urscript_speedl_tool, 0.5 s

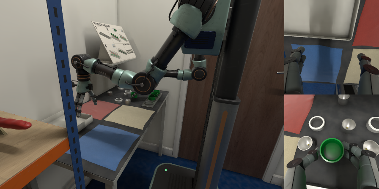R -49 417 1146, -60 79 10, 17 0 98, 47, tips 0 -32 146, 12 32 147, -12 33 147. L -273 341 716, 0 100 0, 32 0 95, 126, tips 0 75 145, 12 -74 147, -12 -74 147. Base. Camera 1216, 1 34 94, 100 -3 0

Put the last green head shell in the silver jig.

speedl(in_tool([-0.034, -0.021, -0.034, 0.24, 0.00, -0.32]), a=5) # right
rq_move(189) # right
set_thumb([0.000, 0.000, 0.000]) # right
set_index([0.000, 0.000, 0.000]) # right
set_middle([0.000, 0.000, 0.000]) # right
speedl(in_tool([0.000, 0.000, 0.000, 0.00, 0.00, 0.00]), a=5) # left
rq_move(0) # left
set_thumb([0.000, 0.000, 0.000]) # left
set_index([0.000, 0.000, 0.000]) # left
set_middle([0.000, 0.000, 0.000]) # left
set_base([0.000, 0.000, 0.000])
